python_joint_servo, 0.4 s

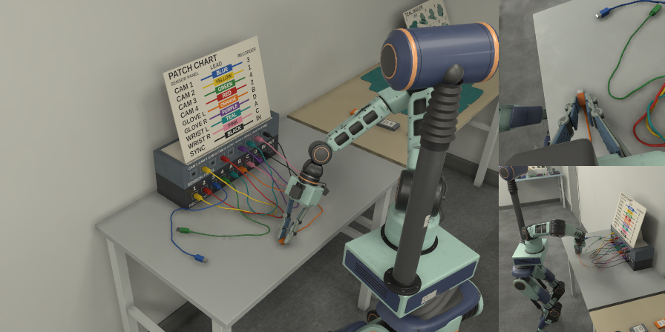R joints 49 65 65 131 -58 31 -49, 346 175 25, -12 49 -87, 97 23 0, 16. Torso joints 330. Base. Camera -663 936 1149, 70 -44 -57, -53 -85 0
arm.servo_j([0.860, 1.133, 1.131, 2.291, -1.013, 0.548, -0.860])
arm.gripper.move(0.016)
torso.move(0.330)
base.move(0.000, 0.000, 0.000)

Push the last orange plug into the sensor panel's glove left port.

arm.servo_j([0.957, 1.050, 1.267, 2.286, -0.886, 0.598, -0.810])
arm.gripper.move(0.000)
